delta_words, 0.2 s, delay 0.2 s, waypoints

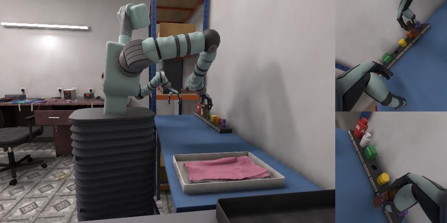R 239 189 1063, 0 100 -1, 88 0 48, 21, tips 12 21 104, 17 55 105, 3 55 105. L 50 173 1225, 0 100 0, -98 0 -18, 59, tips 13 -3 105, 18 -75 106, 4 -74 105. Base. Camera 308, 0 19 98, 100 -1 0

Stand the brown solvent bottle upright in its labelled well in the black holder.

R right 1 near 6 tipaway 0 close 14t501514496i500490497m500496499 L right 1 up 1 near 5 tipaway 0t500501500i500499500m500500500 B500514526
